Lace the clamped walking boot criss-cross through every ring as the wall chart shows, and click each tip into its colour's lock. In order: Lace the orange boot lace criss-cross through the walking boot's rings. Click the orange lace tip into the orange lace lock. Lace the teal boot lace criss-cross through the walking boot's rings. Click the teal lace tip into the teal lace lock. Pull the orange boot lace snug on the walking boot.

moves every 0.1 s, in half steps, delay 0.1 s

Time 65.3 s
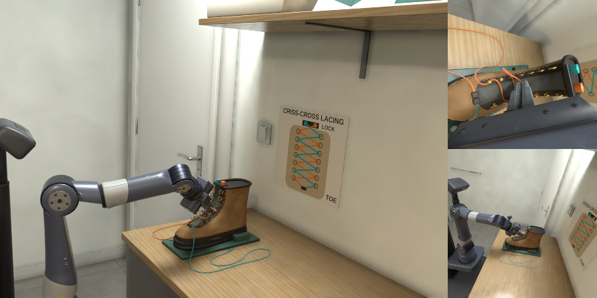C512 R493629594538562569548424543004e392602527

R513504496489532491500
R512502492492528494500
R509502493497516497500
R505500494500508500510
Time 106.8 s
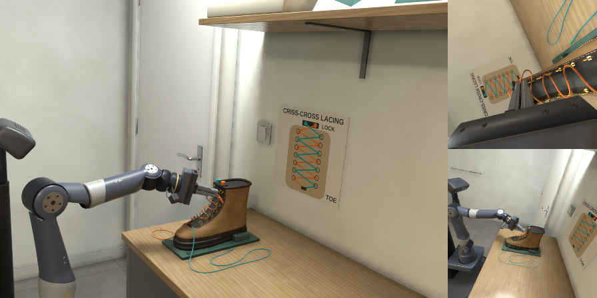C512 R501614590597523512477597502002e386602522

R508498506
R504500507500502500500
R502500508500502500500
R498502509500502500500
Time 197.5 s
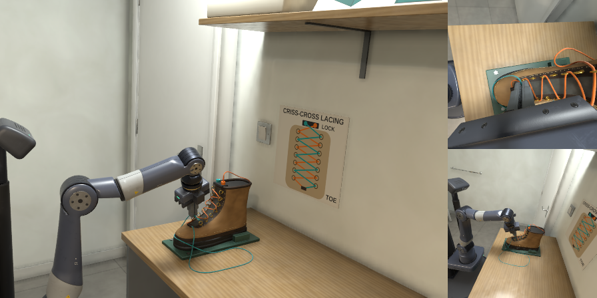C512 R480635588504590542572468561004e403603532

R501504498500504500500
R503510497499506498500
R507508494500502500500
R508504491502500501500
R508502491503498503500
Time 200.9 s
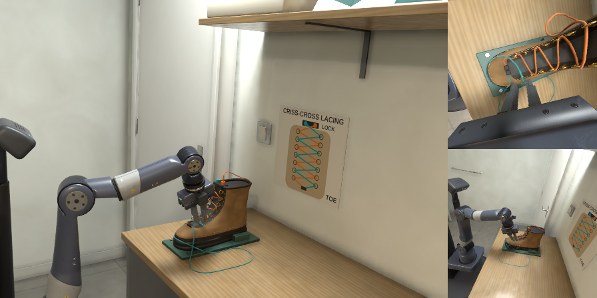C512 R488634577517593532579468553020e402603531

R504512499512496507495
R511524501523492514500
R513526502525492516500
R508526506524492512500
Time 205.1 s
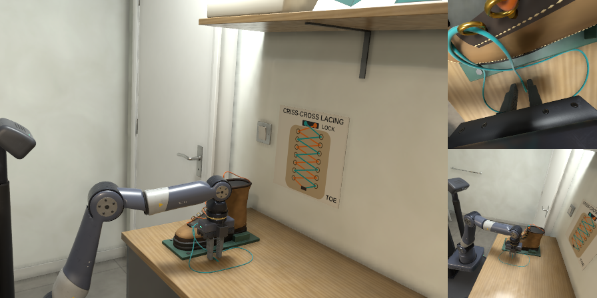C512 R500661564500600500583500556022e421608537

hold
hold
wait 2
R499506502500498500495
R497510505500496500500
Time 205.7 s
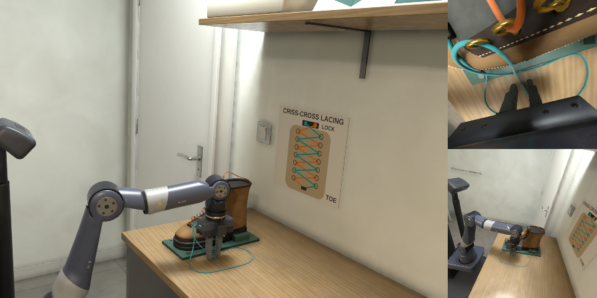C512 R499661565500600500583500556017e420608537

R497512505500496500500
R497510503
R498508501
R498508501501498502500
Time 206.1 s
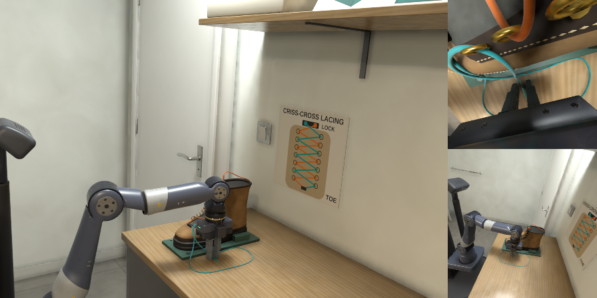C512 R499662566501600500582500557017e420608537

R498508501501498502483
hold
hold
hold
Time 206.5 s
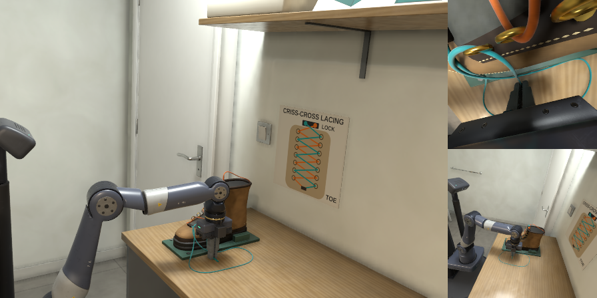C512 R499662566500600499581500558005e420608537

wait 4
R500496500502504501500
R498480499504510501500
R492452494508528498500
R485426490510546497500
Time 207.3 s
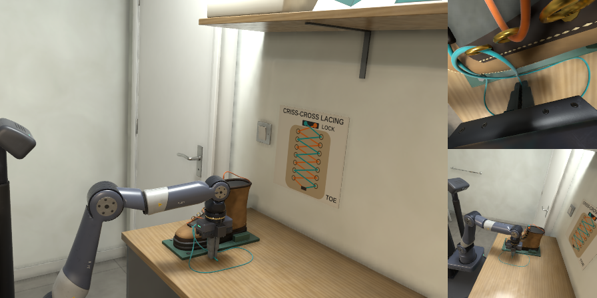C512 R499661566500600501583500555004e420608537

R480414489512558499500
R482414488514562498500
R485420490516564497500
R485430492516566499500
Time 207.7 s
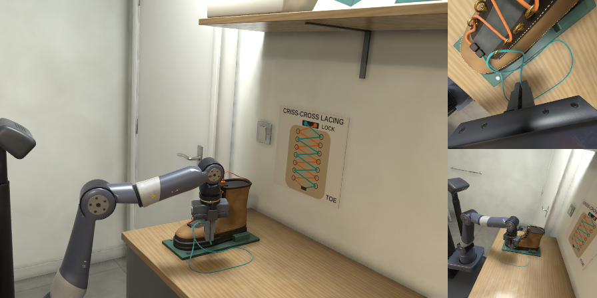C512 R495643564504599509598494517004e415606534

R488440495516566499500
R494450500516564499500
R499458502516566499500
R501464504516566499500
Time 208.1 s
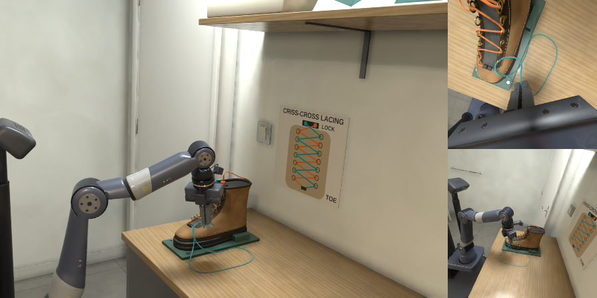C512 R493629563514597518592494461004e410605532

R502466506516566497500
R500470506516564497500
R499472511518564499500
R496474514518566499500
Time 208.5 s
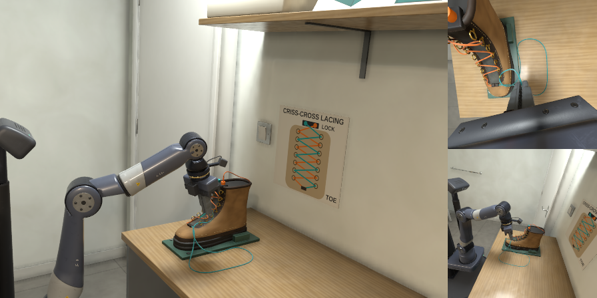C512 R493622564526594520562500421004e405604531

R497478518518566499500
R493480521518566499500
R492482521518564499500
R492484523520564498500
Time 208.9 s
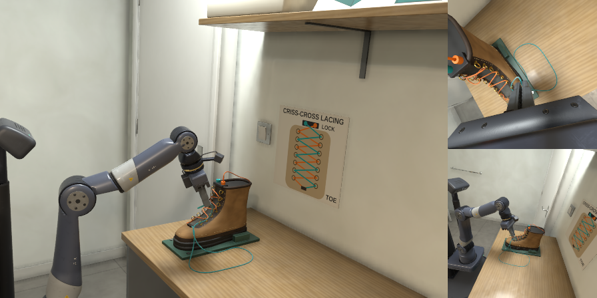C512 R492617569537591518516512402004e401603531

R492490523520564498500
R493498525520566498500
R491512526520564498500
R489522526520566498500
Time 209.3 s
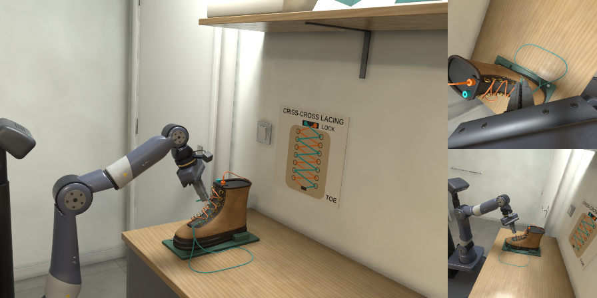C512 R491615573545588512475525407004e399603531

R488534524520566498500
R488544524520564498500
R490546524518556499500
R493544521516548497500
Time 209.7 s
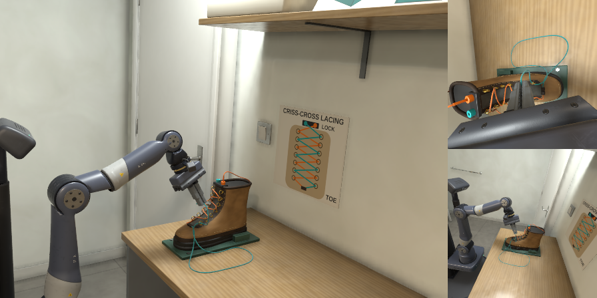C512 R488624580551586500432540438004e396602531

R499540517512536499500
R502534514508522500500
R505526509504512501500
R505514503
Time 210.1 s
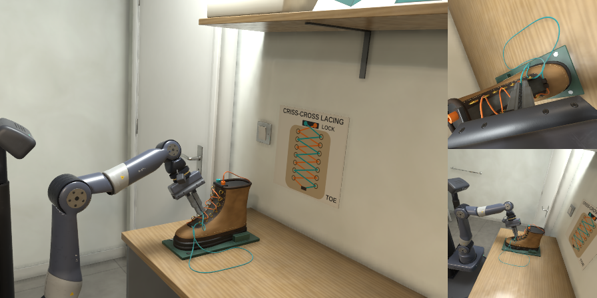C512 R488632583551586495421545458004e397603533

R504506499500500500500
hold
R500500500
hold
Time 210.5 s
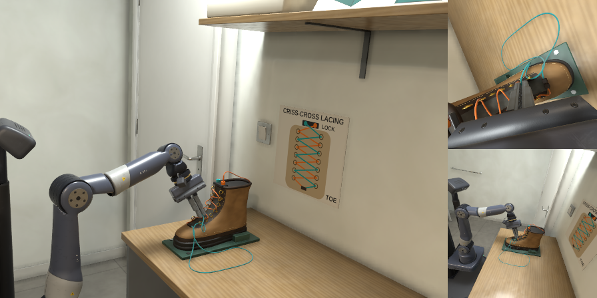C512 R489634584551586495420545460004e397603533

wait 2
R499502504500498500500
R497504511502496499500
R497504511500496500500
R496502509498500499500
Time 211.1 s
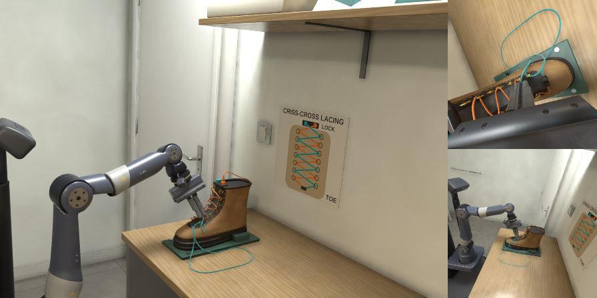C512 R488634586551586496421545458004e397603533

R496502509498502499500
R496502507498502499500
R497500503
hold
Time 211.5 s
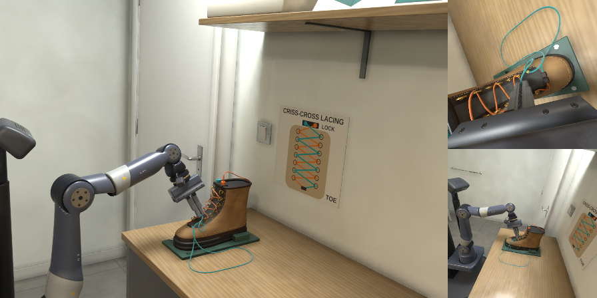C512 R488635588552585494421545458004e398603534

hold
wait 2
R502504506510490505500
R501508510520480511500
R499506511520478513500
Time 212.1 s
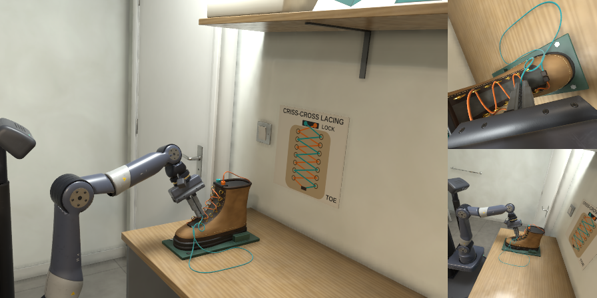C512 R488636589550587501422545456004e398603534

R498504513517480510500
R497502511509486504500
R495500506502494499510
hold
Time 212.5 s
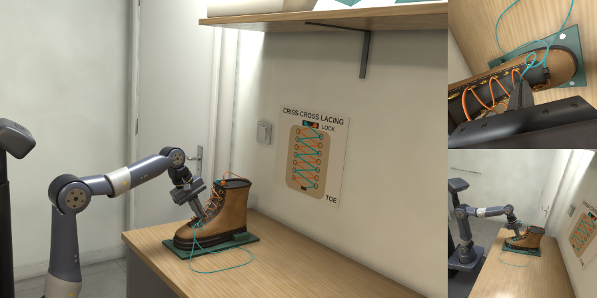C512 R487637591544588515426546451004e397603532

hold
R499500498
hold
R499500498500500500497
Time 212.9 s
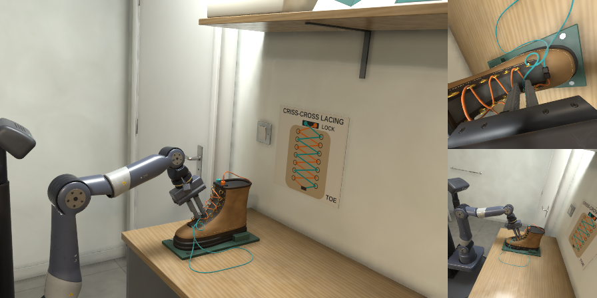C512 R487637592544588515426546451014e397603532

hold
hold
R500498500
R496490499
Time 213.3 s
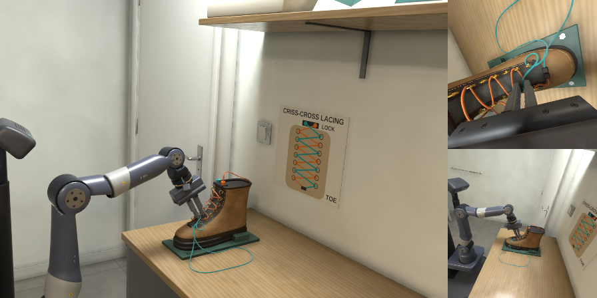C512 R487637591544588515426546451011e396603532

R489480497
R482474503498500501500
R476476511498500499509
R478492517495502497500
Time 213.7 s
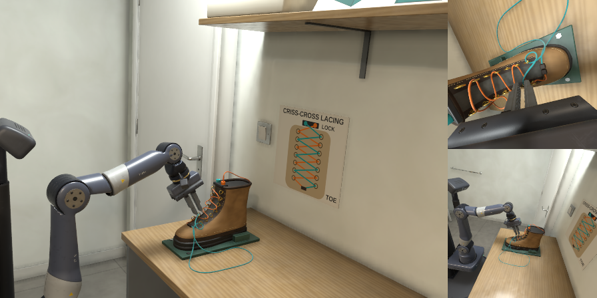C512 R484633592545588514426545451011e396602532

R480500518495504497500
R489504513497502497500
hold
R500500500500500500500
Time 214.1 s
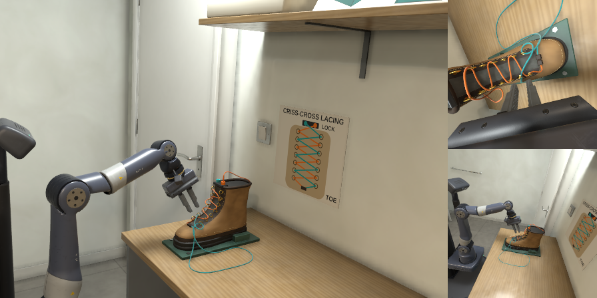C512 R481633595547588511426546450020e396602532

R500498500
hold
hold
hold
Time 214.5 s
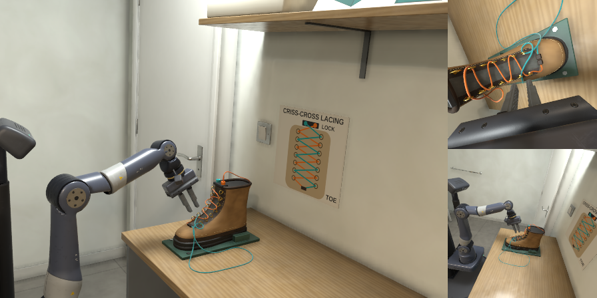C512 R481632596547588510426545451020e396602532

hold
hold
R501508504490510493495
R504516507477520484500
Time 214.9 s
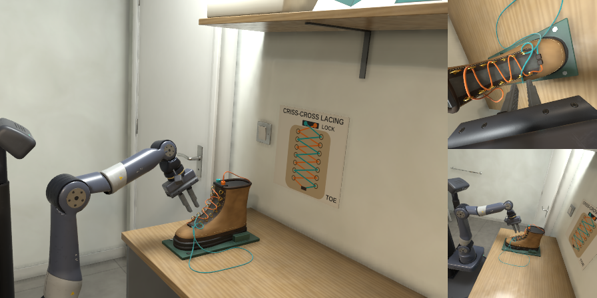C512 R481633596549587506425546451019e396603533

R506522513467526478500
R508524512464528475500
R510524507469526478500
R510520499474522482500
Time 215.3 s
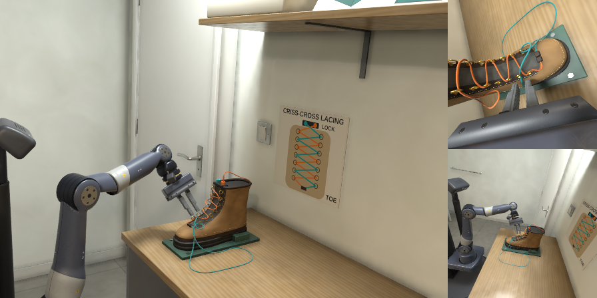C512 R483638599561575475424546455015e401605544

R511514495482516487500
R510510493487510491485
R506506492493506496500
hold
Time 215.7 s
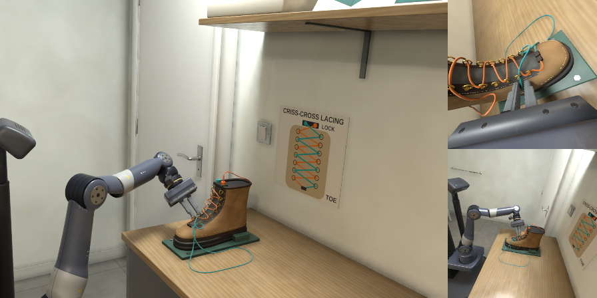C512 R484640598563568462423547457008e403606548

hold
hold
hold
R500502500493494498500
R495502504482488495500
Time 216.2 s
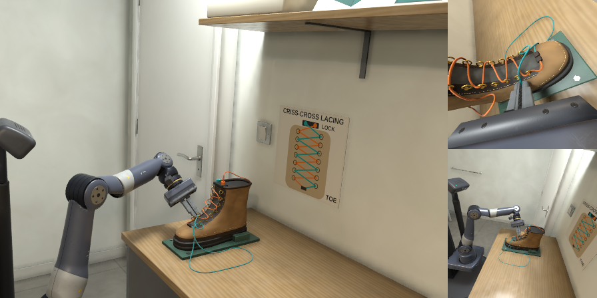C512 R484640598563567461423547456004e403606549

R488504508471480492500
R482504509464474490500
R479506508462472490500
R483508507464474492500
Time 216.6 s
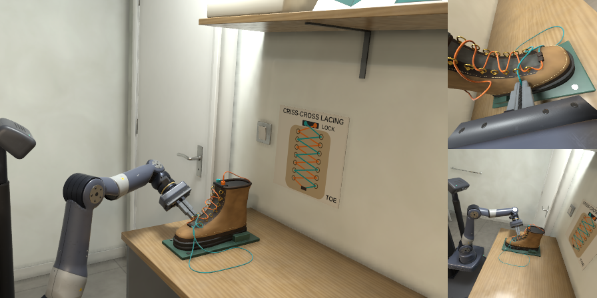C512 R481642600575551458437536431004e400606549

R489512505467476493500
R494514502471478494500
R500514500480486495500
R504512499489492497525
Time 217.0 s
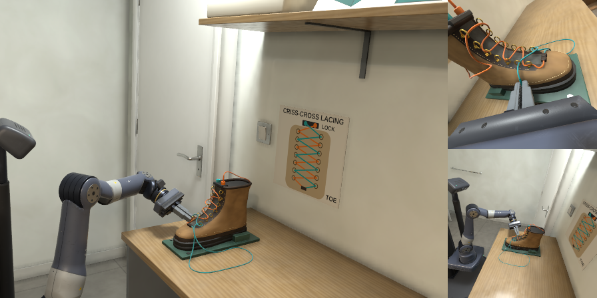C512 R479644601583539461450523417004e399605548

hold
R501500498
hold
hold
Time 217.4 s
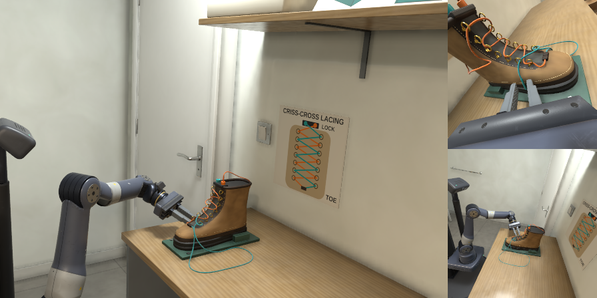C512 R480645601584537461452521415026e399605548

hold
hold
hold
R505494494489516499494
R508488491479530498500
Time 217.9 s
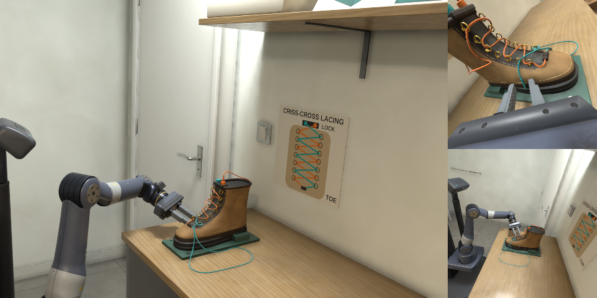C512 R480645601583536456448518417024e400606551

R512488490477536498500
R511488488479534500500
R507494494487520499500
R501498496496508499500
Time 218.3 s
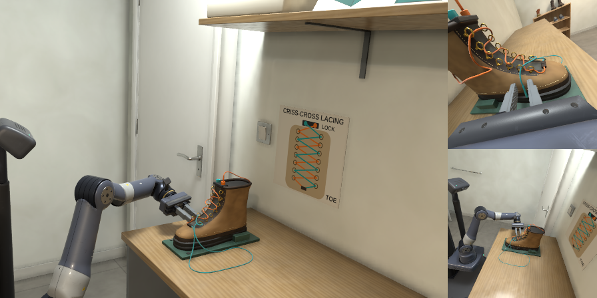C512 R482643599571528435431507428023e405611561

R499496496
hold
hold
hold
R505500494500500500491
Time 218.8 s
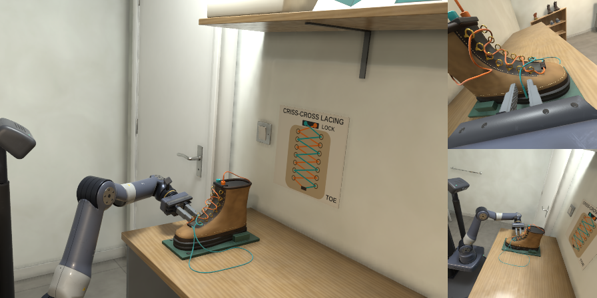C512 R482643599570527434430507429023e406612563

R507502490500500500478
hold
hold
hold
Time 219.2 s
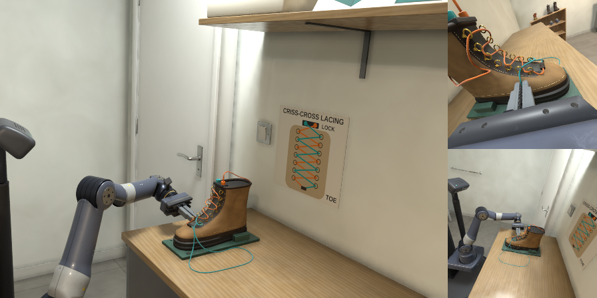C512 R482643599569527433430507429004e406612563

hold
hold
R498496501498496501500
R490490507495490506500
R475478514488476516500
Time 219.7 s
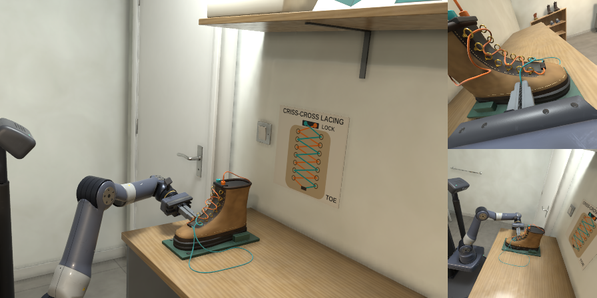C512 R482643599570527434430506429003e406611563

R463468517482464526500
R459462518478454533500
R463460515475450534500
R470460511472448533500
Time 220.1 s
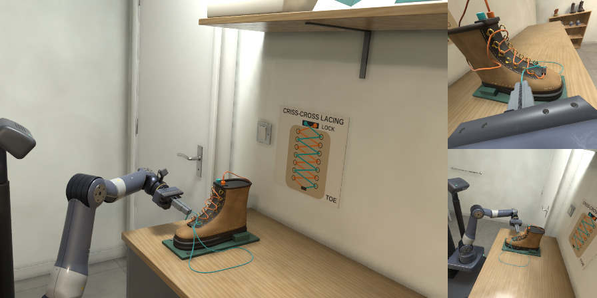C512 R474636603581535452456481412003e398606551

R477462509472446533500
R485460504471444529500
R492460500472444527500
R499460496472442525500
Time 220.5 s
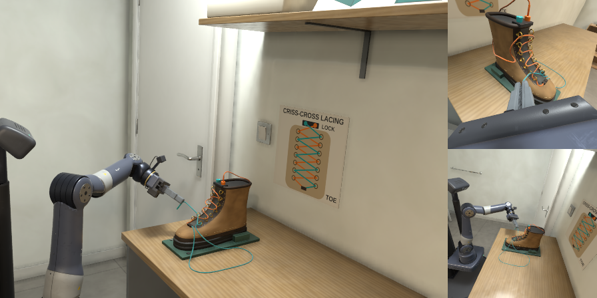C512 R470628605586545475495458409003e394603540

R503462495471442523500
R508464491471440521500
R511466488472438518500
R514468483475436514500
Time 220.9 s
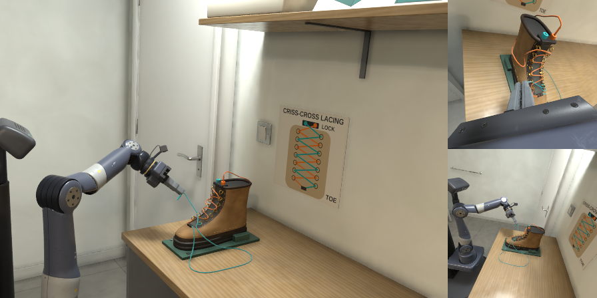C512 R471619604580560504546443433003e389602526

R516474483477438509500
R516480485481450506500
R513488488487462504500
R511492488488466503500
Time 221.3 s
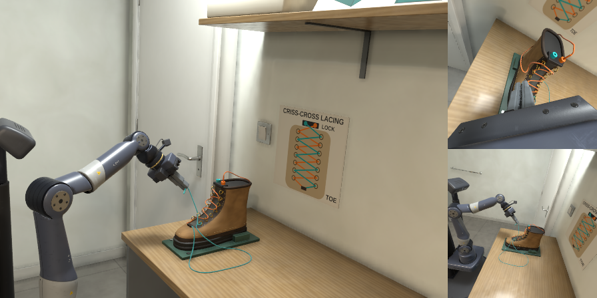C512 R474614600569568525572439467003e386602522

R513494486488464501500
R518502484486454502500
R524512481484440503500
R527526480484434501500
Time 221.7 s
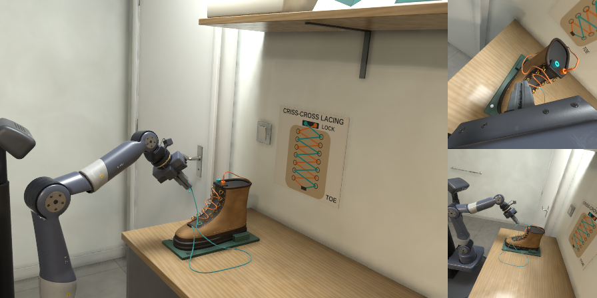C512 R477614598560572536578438493003e386602522

R529540479487434498500
R528548482489440497500
R525548486491448496500
R523544493493460498500
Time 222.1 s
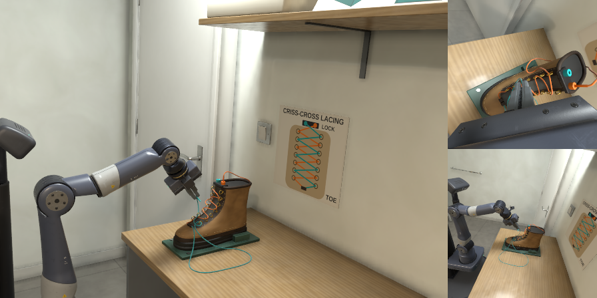C512 R483623593536577553569440540003e391602527

R520538496496474499500
R515526500498488499500
R509516504
R505506503
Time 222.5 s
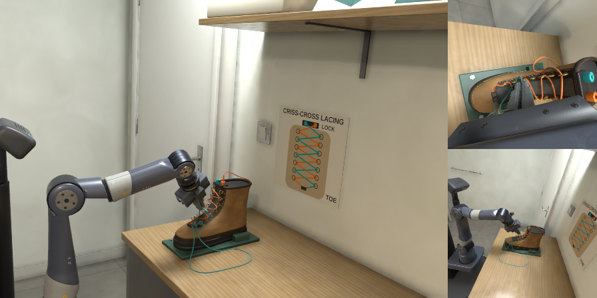C512 R487630593527578556561441553003e396602529

R500500500500500500500
hold
hold
hold
R506504498500502500500
